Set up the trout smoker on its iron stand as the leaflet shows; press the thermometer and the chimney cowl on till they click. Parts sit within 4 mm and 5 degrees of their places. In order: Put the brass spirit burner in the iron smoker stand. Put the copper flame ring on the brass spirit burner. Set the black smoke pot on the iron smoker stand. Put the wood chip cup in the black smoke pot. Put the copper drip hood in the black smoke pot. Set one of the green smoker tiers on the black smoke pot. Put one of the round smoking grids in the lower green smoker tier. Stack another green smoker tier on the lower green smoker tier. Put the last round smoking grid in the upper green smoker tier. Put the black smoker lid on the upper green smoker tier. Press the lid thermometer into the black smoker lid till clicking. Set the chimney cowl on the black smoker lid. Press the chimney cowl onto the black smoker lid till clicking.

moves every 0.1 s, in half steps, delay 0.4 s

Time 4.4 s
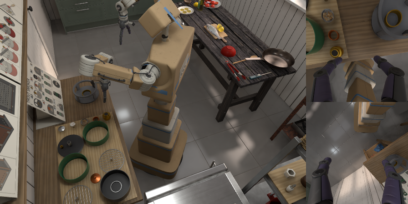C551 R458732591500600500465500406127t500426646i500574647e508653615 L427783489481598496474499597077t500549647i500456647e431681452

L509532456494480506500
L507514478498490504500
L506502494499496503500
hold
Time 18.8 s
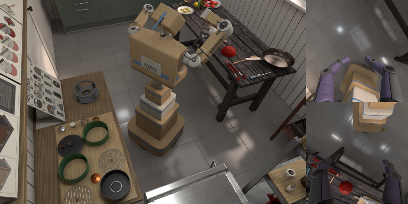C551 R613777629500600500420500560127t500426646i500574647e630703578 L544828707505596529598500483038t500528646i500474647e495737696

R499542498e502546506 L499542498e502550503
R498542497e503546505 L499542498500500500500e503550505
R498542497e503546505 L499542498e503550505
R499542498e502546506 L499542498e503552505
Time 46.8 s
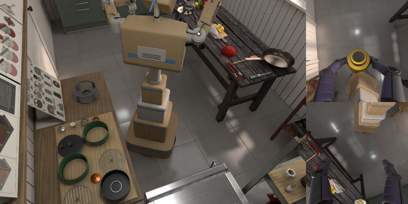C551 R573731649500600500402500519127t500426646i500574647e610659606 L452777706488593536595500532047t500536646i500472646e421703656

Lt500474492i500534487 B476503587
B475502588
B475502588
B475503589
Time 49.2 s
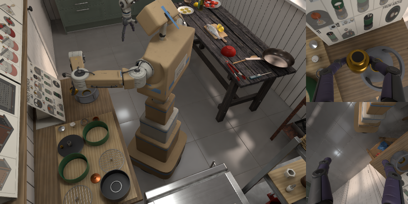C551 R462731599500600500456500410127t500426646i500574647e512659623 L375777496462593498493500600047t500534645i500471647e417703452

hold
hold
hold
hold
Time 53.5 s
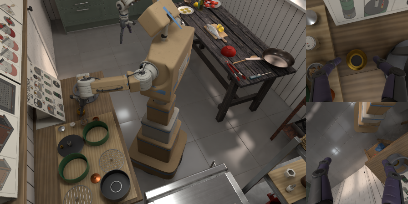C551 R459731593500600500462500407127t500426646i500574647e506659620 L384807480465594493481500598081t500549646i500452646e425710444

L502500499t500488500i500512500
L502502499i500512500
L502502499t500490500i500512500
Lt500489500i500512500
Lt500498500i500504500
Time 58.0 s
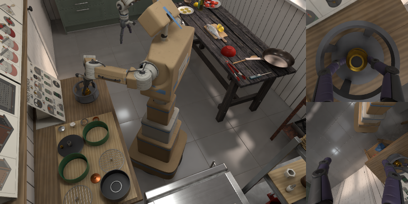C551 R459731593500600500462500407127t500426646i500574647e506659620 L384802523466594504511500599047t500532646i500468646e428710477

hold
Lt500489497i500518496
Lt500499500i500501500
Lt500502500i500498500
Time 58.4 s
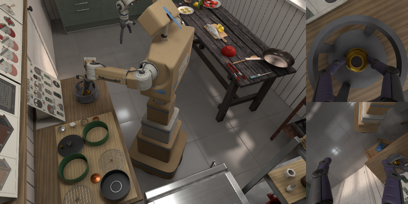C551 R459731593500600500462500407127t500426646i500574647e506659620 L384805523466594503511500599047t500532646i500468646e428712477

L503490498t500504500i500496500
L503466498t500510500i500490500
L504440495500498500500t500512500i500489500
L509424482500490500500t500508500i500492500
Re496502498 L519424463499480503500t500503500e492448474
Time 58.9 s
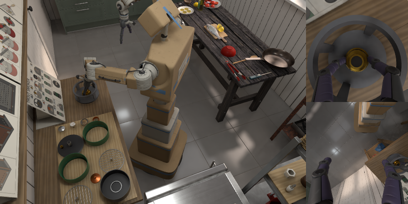C551 R459731593500600500462500407127t500426646i500574647e506659620 L384805523466594503511500599052t500534646i500466647e428712477

L528446448499472503500i500499500
L532468437499466503500
L534486432499462503500e496482476
L536494428498460504500e499474481
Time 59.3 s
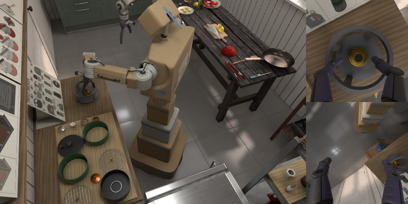C551 R459731593500600500462500407127t500426646i500574647e506659620 L385793521465594502506500600073t500545646i500456647e427705474

L536498428497460502500e501474487
L535500431497460502500e503474493
L534506429497458502500e502482496
L534514429497460502500e501490494
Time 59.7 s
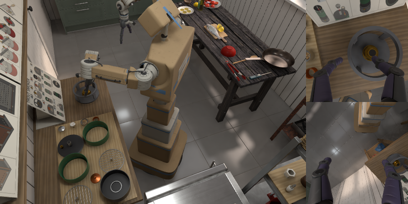C551 R459731593500600500462500407127t500426646i500574647e506659620 L392787507463592493481499598073t500545646i500456647e425699466

L536524428497460502500e498506494
L535532431497460502500e495522489
L534538429497460502500e494534487
L535540431497460502500e494536484
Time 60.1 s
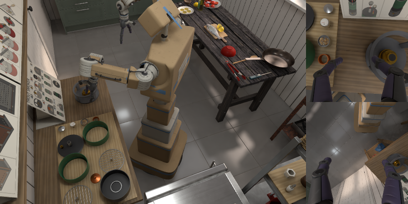C551 R459731593500600500462500407127t500426646i500574647e506659620 L399788492464591481453500588073t500545646i500456647e426693463

L535538431497462502500e496534483
L535536433497464502500
L528528445497468502500
L521520459498476501500
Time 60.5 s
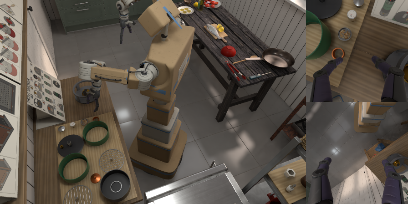C551 R459731593500600500462500407127t500426646i500574647e506659620 L406796477469590470430500571073t500545646i500456647e425696460

L512510478498488501500
hold
hold
hold
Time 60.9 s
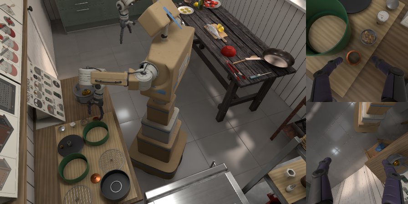C551 R459731593500600500462500407127t500426646i500574647e506659620 L412803464476589461414500551073t500545646i500456647e424703456

hold
hold
L502496503
hold
hold
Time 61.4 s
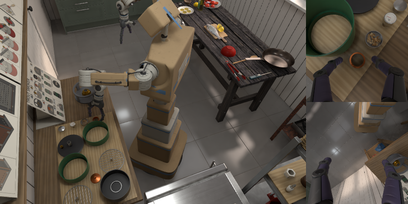C551 R459731593500600500462500407127t500426646i500574647e506659620 L413804462478589460413500548073t500545646i500456647e424704455

hold
L503516501t500488500i500512500
L502530499
L503522498t500488500i500512500
L503506501502500499500t500488500i500512500
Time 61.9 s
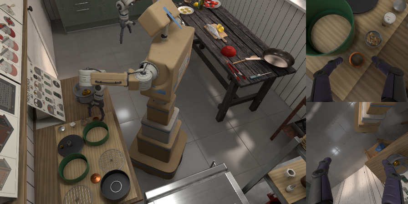C551 R459731593500600500462500407127t500426646i500574647e506659620 L413804463478589460413500548073t500545646i500456647e424704455

Lt500489500i500512500
L503498501500500500500t500497499i500506499
L504498499t500493497i500513496
Lt500488496i500520493
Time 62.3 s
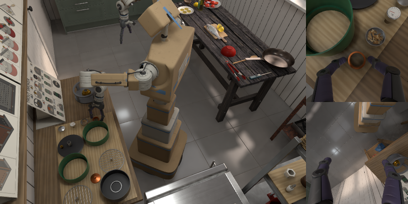C551 R459731593500600500462500407127t500426646i500574647e506659620 L413809462478589460412500548051t500534646i500466647e424708456

L502494499t500487496
L499474503t500486496i500519494
L498454511500504500500
L489450534500514500500e503452529
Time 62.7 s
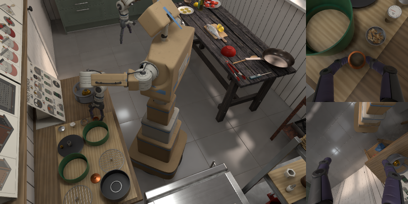C551 R459731593500600500462500407127t500426646i500574647e506659620 L413809463478589460412500548040t500529646i500472647e424708456

L479454558500524500500e505452547
L469456576500532500500e509462557
L463454588500536500500e510468551
L462454591500538500500
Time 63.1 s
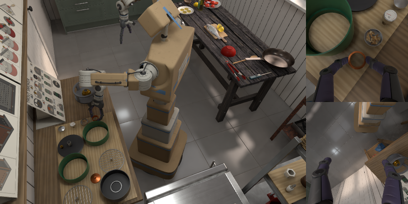C551 R459731593500600500462500407127t500426646i500574647e506659620 L413804464478589461413500549038t500528645i500473646e424705455

L463456588500538500500
L464464589500538500500
L463474588501536502500
L463488588501538502500
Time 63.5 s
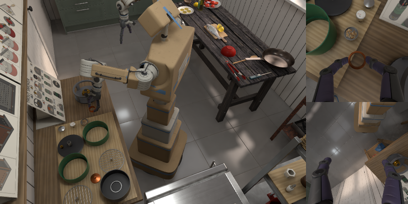C551 R459731593500600500462500407127t500426646i500574647e506659620 L406795479470589466426500567038t500528645i500473646e426695466

L463500588501538502500
L463516588501538502500e511538545
L464528582501536502500e507560536
L473532564501528502500e507560529
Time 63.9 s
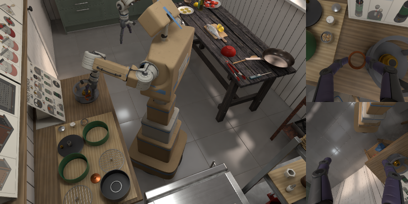C551 R459731593500600500462500407127t500426646i500574647e506659620 L397788498462589475447501585038t500528645i500473646e428692475

L480528542501520502500e506548520
L490516521
hold
L503498498501502502500
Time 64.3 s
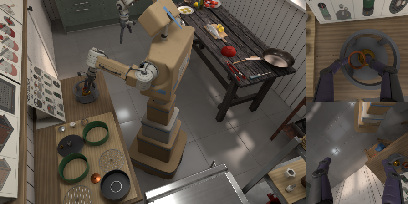C551 R459731593500600500462500407127t500426646i500574647e506659620 L388791517457589486472501596038t500528645i500473646e431698485

hold
L502498496501500502500
hold
hold
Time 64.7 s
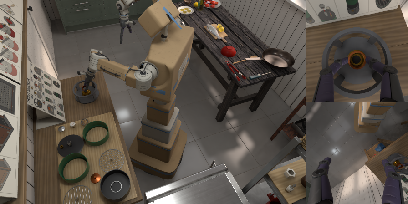C551 R459731593500600500462500407127t500426646i500574647e506659619 L385796524456589490480501598038t500528645i500473646e432704488

L503496498
hold
L502496496
L504498495
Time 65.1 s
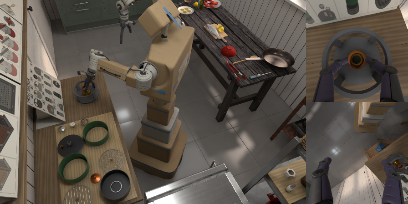C551 R459731593500600500462500407127t500426646i500574647e506659619 L385796523455589491481500598038t500528645i500473646e432704487

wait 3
L502508496
L501518494
L501522497
L502518499
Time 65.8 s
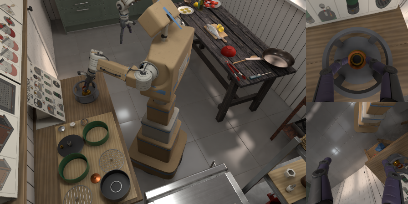C551 R459731593500600500462500407127t500426646i500574647e506659619 L385796523455589491481500598038t500528645i500473646e431704487

L503508498
hold
hold
Lt500493499i500510498
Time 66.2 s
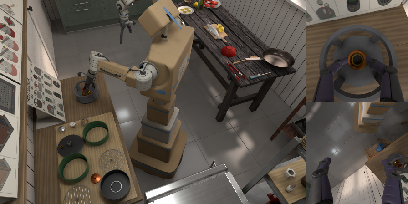C551 R459731593500600500462500407127t500426646i500574647e506659619 L385800523455589491481501598038t500528645i500473646e432707487

L503496498t500499500i500501500
L503494498t500502500i500498500
L502490499t500504500i500496500
L501468497t500511500i500490500
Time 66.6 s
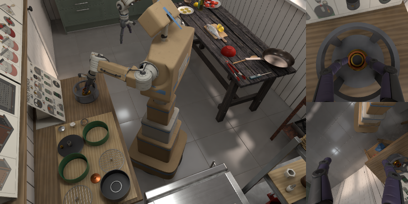C551 R459731593500600500462500407127t500426646i500574647e506659619 L385801523455589491481500598038t500528645i500473646e432708487

L502442496t500522500i500477500e493474490
L502428492t500531500i500469500e493464486
L500432483499498498500t500534500i500468500
L494452456499496498500t500524500i500475499
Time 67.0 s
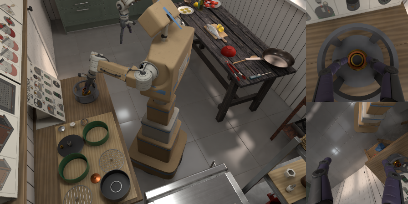C551 R459731593500600500462500407127t500426646i500574647e506659619 L385800523455589491481500598045t500531646i500470647e432707487

L490474427502494499500t500511500
L486490404502492499500
L487496388501492497500
L490496384498490497500t500500499
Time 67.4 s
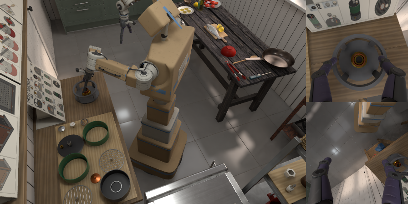C551 R459731593500600500462500407127t500426646i500574647e506659620 L384786520455589491481500598117t500569647i500435647e430699483

L493496386499490498500
L497498389501490497500
L502498388501490497500
L506498390501490497500
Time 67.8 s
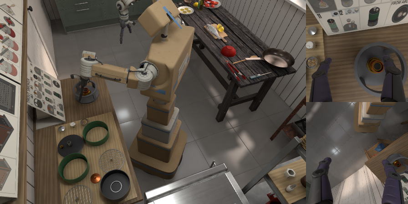C551 R459731593500600500462500407127t500426646i500574647e506659620 L382784500457589489475500597126t500574647i500426646e426695466

L508500386501490497500e518494413
L513500387499490498500e526496413
L518498391499490498500
L522498389501490497500
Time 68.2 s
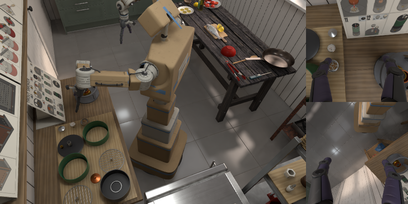C551 R459731593500600500462500407127t500426646i500574647e506659620 L381784476459590486468500595126t500574646i500426646e426694445

L526498391501490497500
L531500395499490498500e551522418
L535500394499490498500e557528420
L539498397501490497500
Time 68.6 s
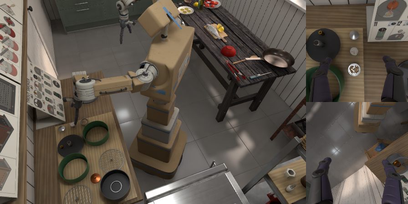C551 R459731593500600500462500407127t500426646i500574647e506659620 L384785451461591484461500592126t500575646i500426646e431694425

L544498398501488497500
L548498400500488500500
L552500402500490500500
L559500405501490497500
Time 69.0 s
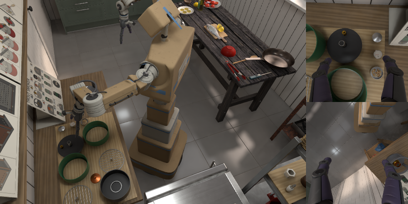C551 R459731593500600500462500407127t500426646i500574647e506659620 L391786428464592482455500589126t500574646i500426646e444698405

L561500408501490497500e584530460
L565500410499490498500e584516470
L569498410499490498500e586498474
L573498415499490498500e585486479
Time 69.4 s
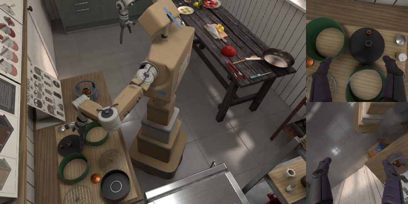C551 R459731593500600500462500407127t500426646i500574647e506659620 L401786407467592480448499586126t500574646i500426646e462706390

L574498416499490498500e581476484
L576498420500490500500e584482492
L580498422502490499500e583494497
L586502423502490499500e583498502
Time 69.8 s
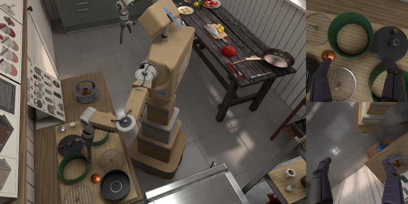C551 R459731593500600500462500407127t500426646i500574647e506659620 L415787387470593479442500582126t500575646i500426646e482710383

L586506428499490498500e573498509
L588506431499490498500e570498511
L587506436502490499500e565502514
L588508441502492499500e561500515
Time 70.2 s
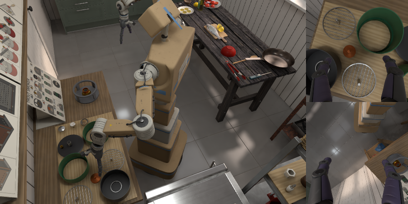C551 R459731593500600500462500407127t500426646i500574647e506659620 L432787370472593478437500577126t500575646i500426646e501707382

L581510448502492499500e549498515
L556516465e526496509
L529524483e506494501
L513516494
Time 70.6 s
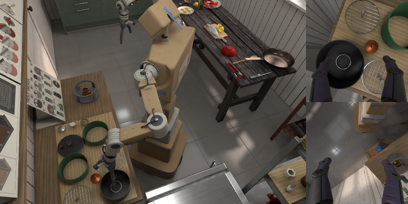C551 R459731593500600500462500407127t500426646i500574647e506659620 L451789355475594476431500573126t500575646i500426646e517707384

L504502499
hold
hold
hold
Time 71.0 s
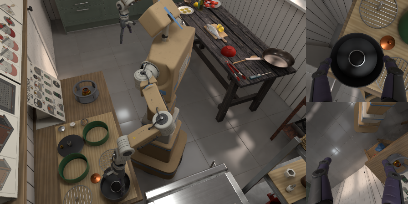C551 R459731593500600500462500407127t500426646i500574647e505659620 L461793349476594476429500571126t500575646i500426646e523706386

hold
L501498504
hold
L502496503
